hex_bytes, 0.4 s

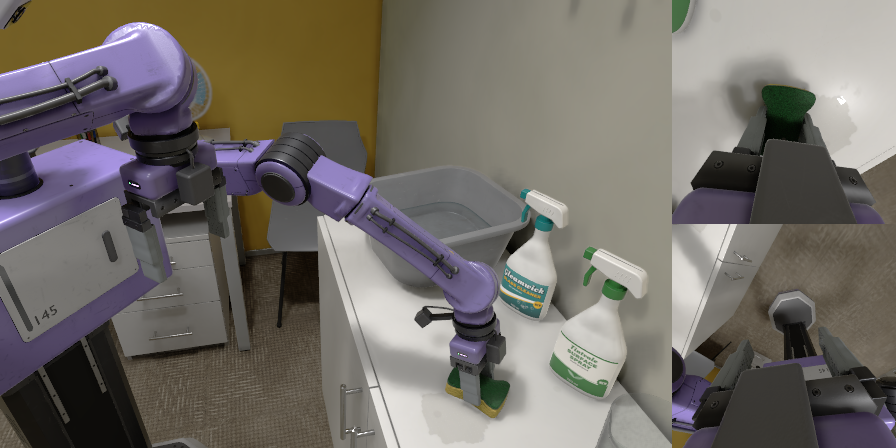R -181 334 467, 0 100 0, -52 0 -85, 94. L 248 690 542, 18 97 -14, -62 0 -79, 47. Camera 712, 0 54 84, 100 0 0

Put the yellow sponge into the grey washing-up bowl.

800803800800800802000856B8B80B800800802847
